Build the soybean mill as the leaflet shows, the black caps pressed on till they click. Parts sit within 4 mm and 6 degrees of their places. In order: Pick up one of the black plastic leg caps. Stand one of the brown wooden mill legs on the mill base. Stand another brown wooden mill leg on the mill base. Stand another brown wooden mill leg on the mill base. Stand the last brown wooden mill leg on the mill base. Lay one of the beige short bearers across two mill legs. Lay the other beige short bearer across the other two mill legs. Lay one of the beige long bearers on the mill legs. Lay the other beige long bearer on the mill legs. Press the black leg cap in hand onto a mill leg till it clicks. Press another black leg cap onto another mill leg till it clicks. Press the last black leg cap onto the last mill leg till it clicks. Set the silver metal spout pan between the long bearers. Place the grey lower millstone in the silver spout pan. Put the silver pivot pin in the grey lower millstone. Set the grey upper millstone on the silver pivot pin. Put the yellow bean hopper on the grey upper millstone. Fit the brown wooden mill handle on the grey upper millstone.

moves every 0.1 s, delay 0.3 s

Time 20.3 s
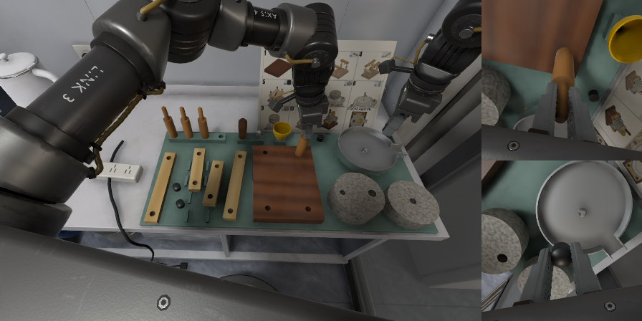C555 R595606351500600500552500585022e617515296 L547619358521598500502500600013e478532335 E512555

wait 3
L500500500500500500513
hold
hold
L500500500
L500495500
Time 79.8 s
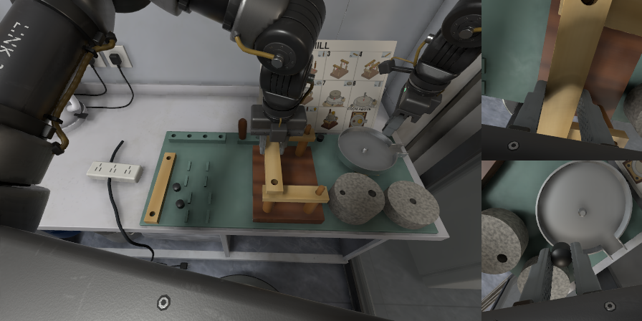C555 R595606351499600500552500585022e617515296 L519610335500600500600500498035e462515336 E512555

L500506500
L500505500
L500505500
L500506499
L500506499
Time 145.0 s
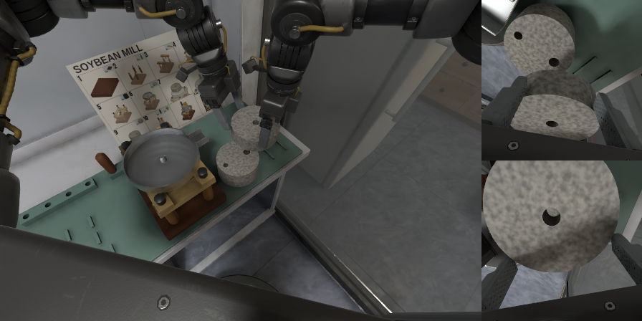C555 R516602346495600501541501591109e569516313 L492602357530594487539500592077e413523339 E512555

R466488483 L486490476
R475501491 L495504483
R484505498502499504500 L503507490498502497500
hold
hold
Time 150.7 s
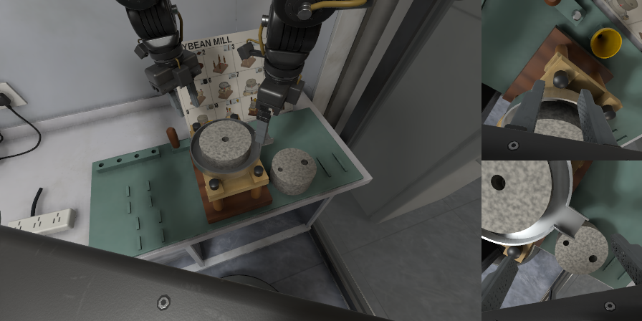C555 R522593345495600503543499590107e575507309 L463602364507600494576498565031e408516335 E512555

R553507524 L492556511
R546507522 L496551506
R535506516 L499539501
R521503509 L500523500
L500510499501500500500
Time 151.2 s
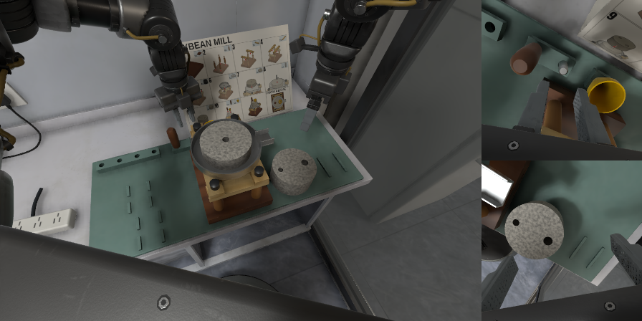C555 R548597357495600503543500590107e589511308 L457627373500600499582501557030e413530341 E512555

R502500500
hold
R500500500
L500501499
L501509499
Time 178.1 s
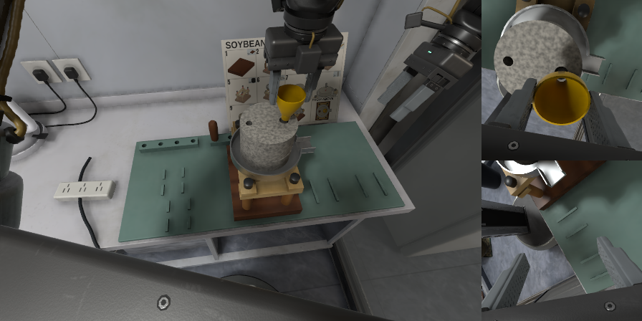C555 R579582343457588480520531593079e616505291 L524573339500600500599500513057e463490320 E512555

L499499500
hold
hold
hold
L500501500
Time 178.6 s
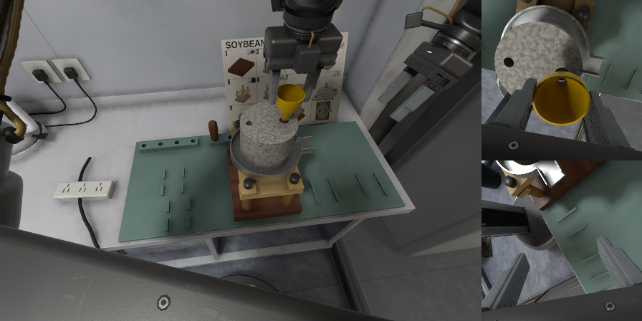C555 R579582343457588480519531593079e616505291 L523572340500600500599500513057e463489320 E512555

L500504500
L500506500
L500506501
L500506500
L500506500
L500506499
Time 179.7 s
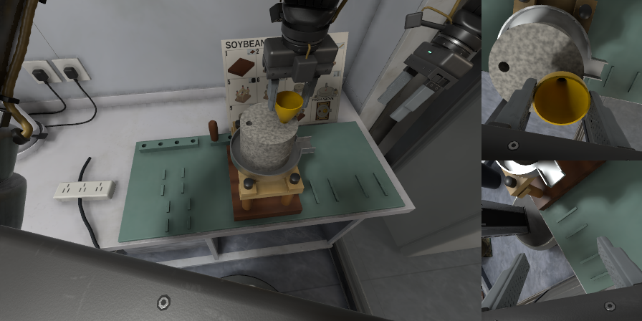C555 R579582343457588480519531593079e616505291 L523578340500600500599500513057e464492323 E512555

hold
hold
L500500500
hold
hold
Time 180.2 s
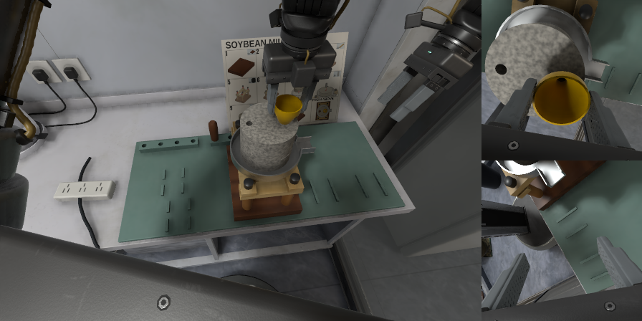C555 R579582343457588480519531593079e616505291 L524579340500600500599500513057e464493323 E512555

hold
L500500500500500500513
hold
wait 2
L500498500
L499489500
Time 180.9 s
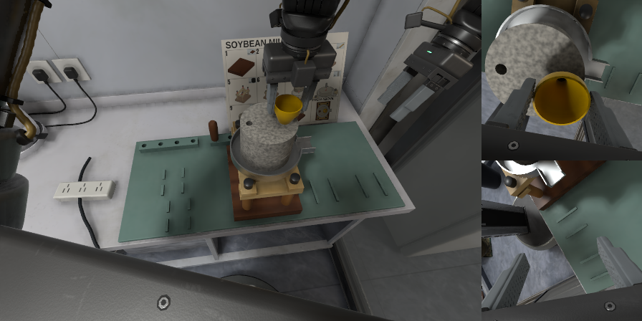C555 R579582343457588480519531593079e616505291 L524579340500600500599500513070e464493323 E512555

L498478500500499500495
L494465504500497500500
L488461509500495500491
L478481517500494500500
R499500500 L469509524500494500497
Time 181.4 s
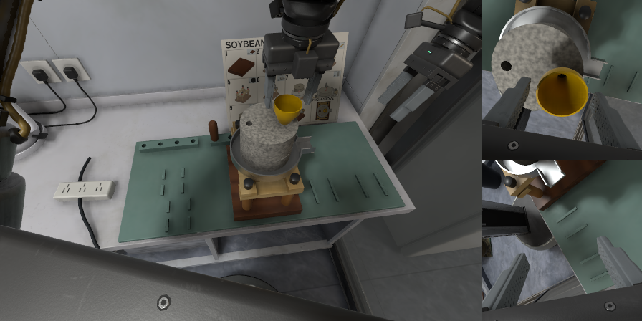C555 R579582343457588480519531593079e616505291 L522569341500600500599500516062e463489320 E512555

L465529528500495500500
L466536528500495500497
L468538526500496500500
L468538524500496501497e479520518
L469537524500496500500e480520516
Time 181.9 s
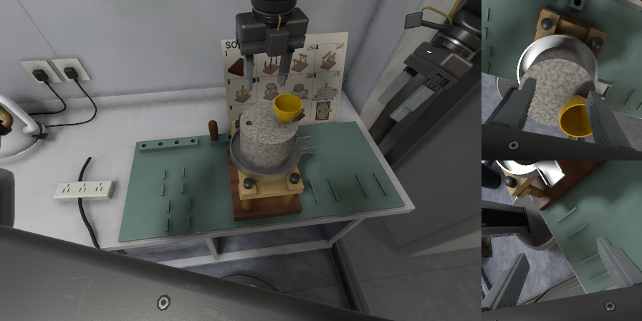C555 R579582343457588479520531593079e617505291 L509575351501600500597500524055e452492325 E512555

L469537524500495500497
L468537525500495500500
L468538525501496500497
L468538525501496500500
L469537524501496500500
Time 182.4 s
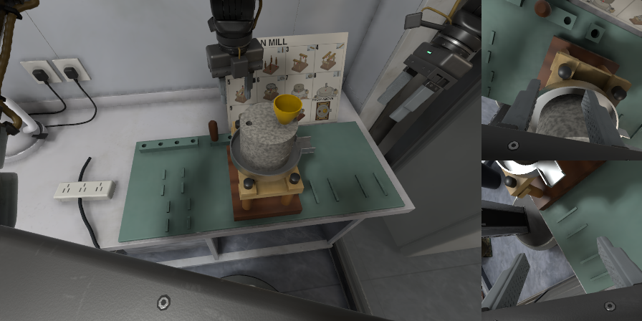C555 R579582343457588480520531593079e617505291 L491596365500600499595500532046e441503334 E512555

L472538522500496500500
L477538519500497500500e486536513
L485533512e490533511
L492525506501499500497
L498513501501500500497
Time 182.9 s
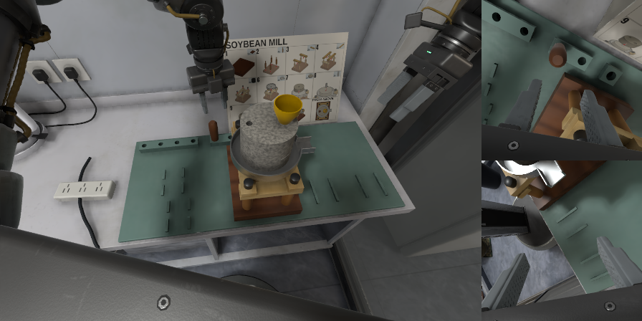C555 R579582343457588480520531593079e617505291 L479613375500600499593500538046e433518341 E512555

L501504499500500500497
hold
L500500500
hold
hold
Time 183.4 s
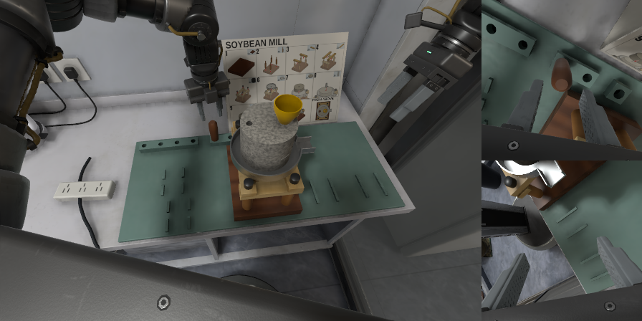C555 R579582343457588480520531593079e616505291 L477619377500600500592500538043e432524343 E512555

hold
hold
hold
L501499499
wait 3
L500513500501500500500
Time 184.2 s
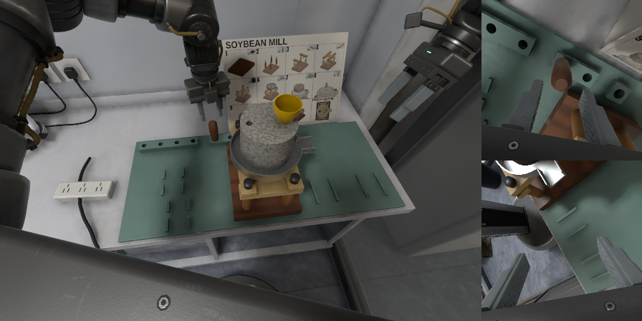C555 R579582343457588480519531593079e616505291 L477619376500600500592500538043e432524342 E512555

L500527500
L499537499
L500535501
L500527500
L500516500
L500507500
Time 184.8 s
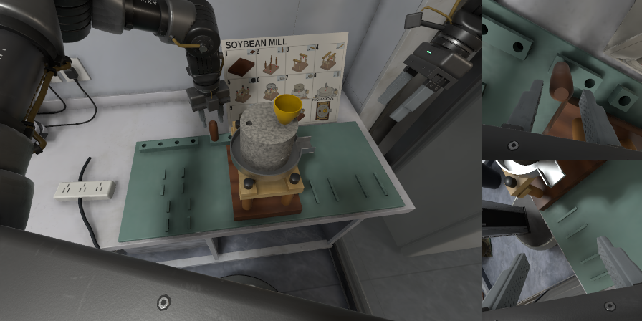C555 R579582343457588480520531593079e616505291 L477630376500600500592500538043e433532344 E512555

hold
hold
L500500499500500500460
L500500499500500500460
L500500500500500500460
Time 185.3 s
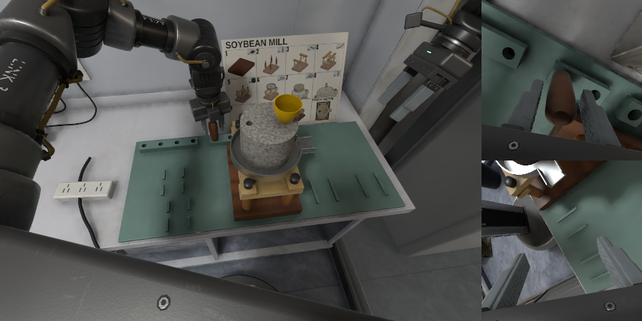C555 R579582343457588480520531593079e616505291 L477636376500600500592500538043e433535345 E512555

L499500500500499500460
hold
hold
hold
hold
L500487500
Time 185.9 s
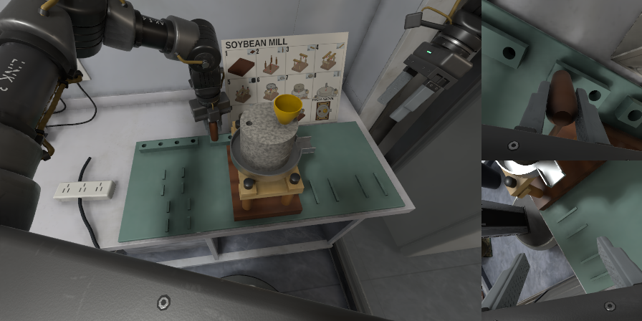C555 R579582343457588480519531593079e616505291 L477636376500600500592500539028e433535345 E512555

L501473499
L503457497
L505449493e499462491
L509446487e500462490
L513448480e501464489
L517450475
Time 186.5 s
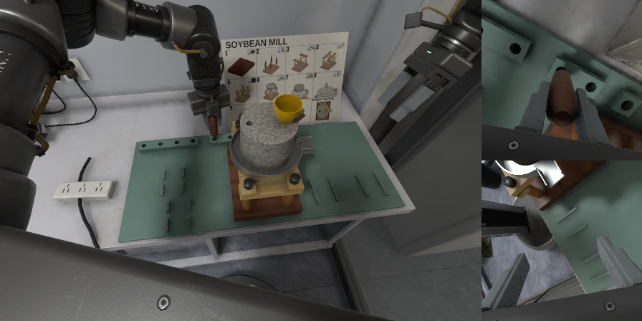C555 R579582343457588479519531593079e616505291 L478624375500600501592499539028e432525343 E512555

L518452473
L519453471
L520453471
L520453471e511467483
L520453471e514460477
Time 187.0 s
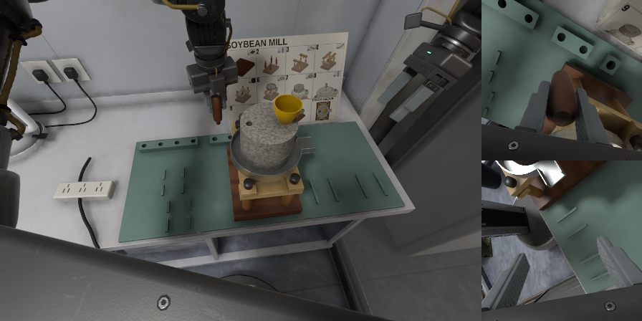C555 R579582343457588479519531593079e616505291 L485599365500600501592499539028e432509337 E512555

L519454471e514461475
L519454472
L520454471e514468473
L520459471e515468471
L520480471
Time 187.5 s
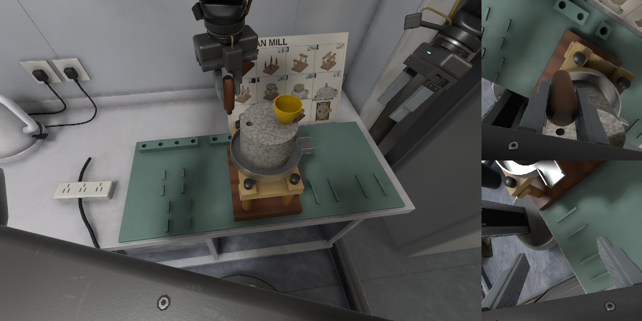C555 R579582343457588479519531593079e616505291 L494576351500600501592500539028e438491326 E512555

L518502474
L511519484
L505522494
L501516499
hold
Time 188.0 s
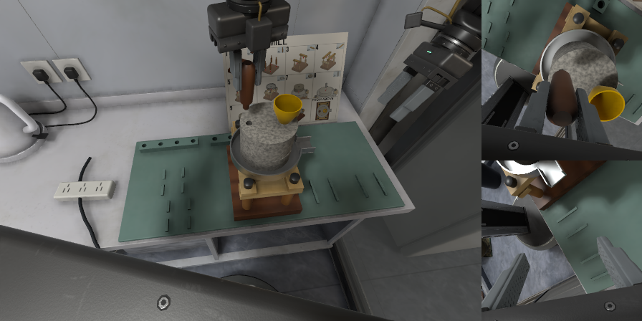C555 R579582343457588480519531593079e616505291 L504565337500600501592500539028e443484320 E512555

hold
hold
hold
L499501501
L498502502
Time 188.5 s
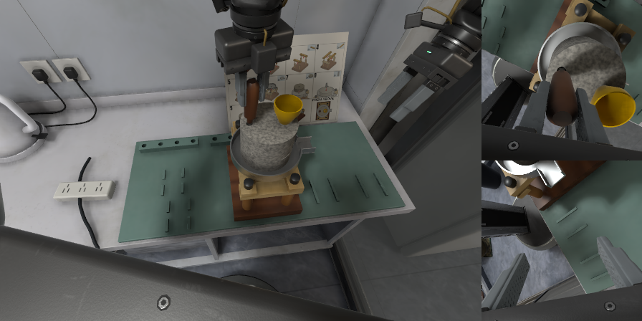C555 R579582343457588480519531593079e616505291 L505570336500600500592500539028e444486322 E512555

L498504502
L499505501
L500505500
L500505500
L500506500
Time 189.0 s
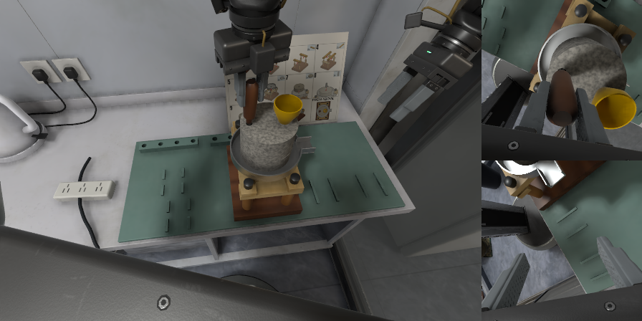C555 R579582343457588480519531593079e616505291 L504572337500600500592500539028e444487323 E512555

L500507500
L500506500
L500506500
L500506500
L499506500
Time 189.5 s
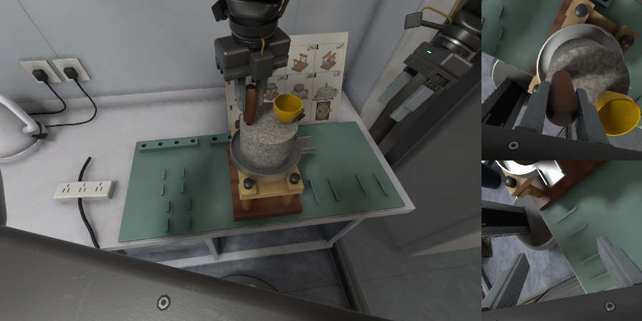C555 R579582343457588480520531593079e616505291 L504575337500600500592500539028e444489324 E512555

L499504500
hold
hold
L500501500500500501514
hold
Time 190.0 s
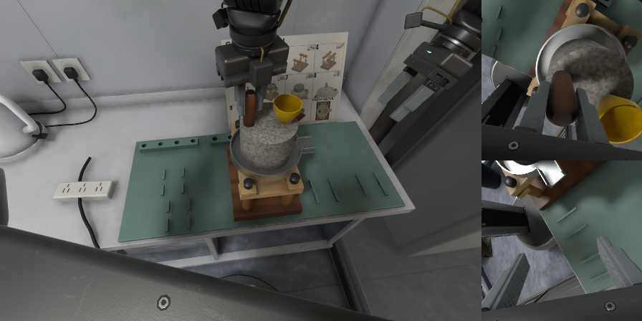C555 R579582343457588480519531593079e616505291 L504577337500600500592500539028e444490325 E512555

hold
hold
hold
hold
R500500500500500500531 L500496499
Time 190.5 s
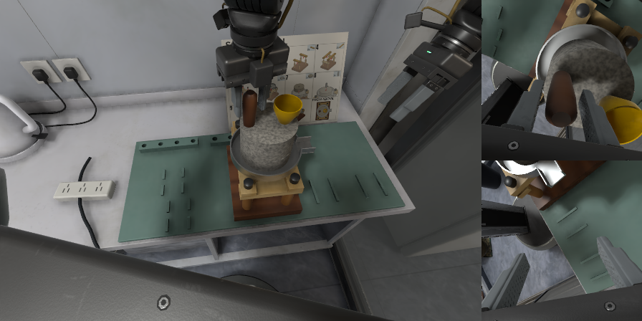C555 R579582343457588479519531593079e616505291 L504577337499600500592500539042e445490325 E512555

R500500500 L500486500
L500473500e497483486
L499459500
L494454500
L481460502
L467475506
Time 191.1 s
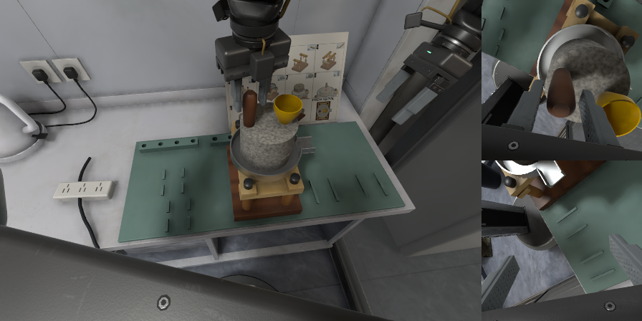C555 R579582343457588479519531593110e616505291 L504570337500600500592500539042e444485320 E512555

L456497509
L452515509e457506504
L451524509e456511506
L452525508e457514505
L452525508e458516504
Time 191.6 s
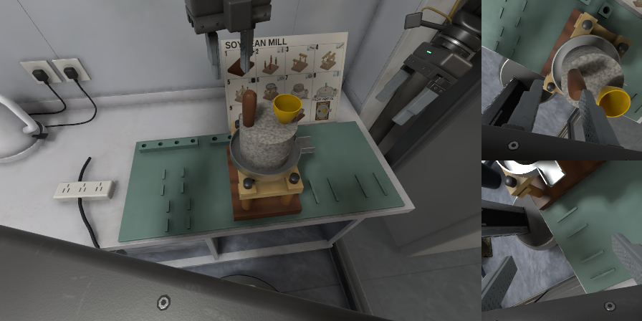C555 R579582343457588480519531593110e616505291 L490558339500600500592500539042e429481317 E512555

L452525508500500500540e459517503
L452525509500500500540e460518501
L452525509500500500540e462519500
L454524508500500500540e464518498
L459522507501500501540
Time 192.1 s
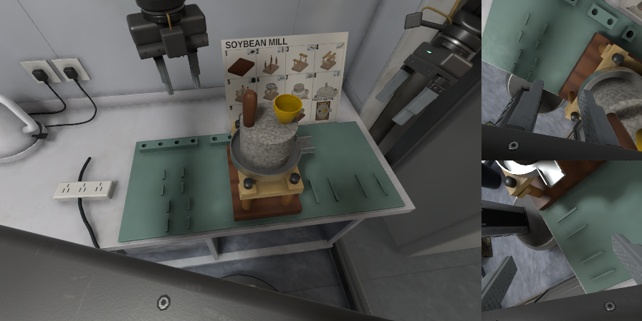C555 R579582343457588480519531593110e616505291 L466571344500600500592500539047e408489318 E512555

L469518505501500501526
L480512503
L491506501500500500500
hold
hold
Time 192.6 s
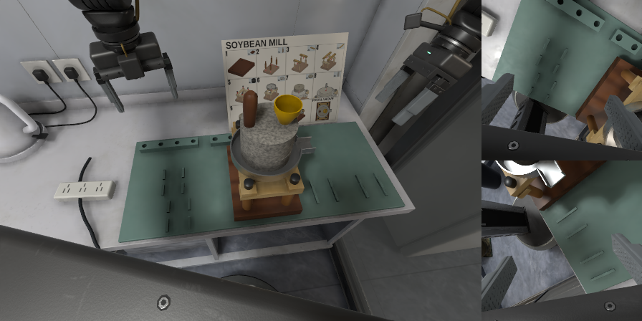C555 R579582343457588479520531593110e617505291 L447582347500600501592500539109e394497317 E512555

L500499500
hold
hold
hold
hold
